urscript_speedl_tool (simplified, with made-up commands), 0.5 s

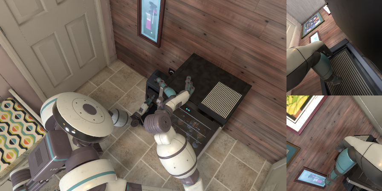R 158 797 609, -12 15 98, 99 10 11, 119, tips 21 -14 152, 30 130 154, 6 130 155. L 108 1636 1017, 63 18 75, -12 98 -13, 65, tips 21 -4 153, 21 -123 155, 8 -54 93. Camera 1815, 1 84 55, 100 -2 0

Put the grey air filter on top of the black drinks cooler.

right: speedl(in_tool([0.000, 0.000, -0.001, 0.00, 0.00, 0.00]), a=5)
right: rq_move(0)
right: set_thumb([0.000, 0.000, 0.000])
right: set_index([0.000, 0.000, 0.000])
right: set_middle([0.000, 0.000, 0.000])
left: speedl(in_tool([-0.003, -0.080, -0.019, -0.18, -0.01, -0.01]), a=5)
left: rq_move(201)
left: set_thumb([0.001, -0.053, -0.001])
left: set_index([0.003, 0.065, 0.011])
left: set_middle([0.000, 0.000, -0.009])
